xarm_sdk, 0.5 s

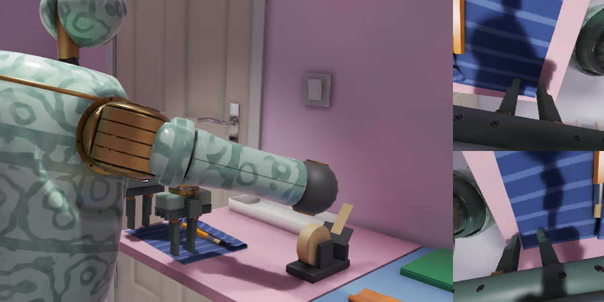R 327 -83 24, -1 0 -100, 100 -6 -1, 29. L 338 105 28, -2 1 -100, -100 4 2, 28. Base. Camera -295 -891 414, 66 73 -18, 74 -67 3
right.set_servo_cartesian([327.1, -82.6, 24.2, -179.3, 0.3, 86.6])
right.set_gripper_position(222)
left.set_servo_cartesian([338.1, 105.2, 27.5, 178.6, 0.6, -92.4])
left.set_gripper_position(220)
base.move(0.0, 0.0, 0.0)

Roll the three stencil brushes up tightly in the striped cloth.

right.set_servo_cartesian([328.1, -83.8, 8.1, -179.4, 0.2, 86.6])
left.set_servo_cartesian([337.4, 105.0, 10.9, 179.5, 0.2, -92.4])
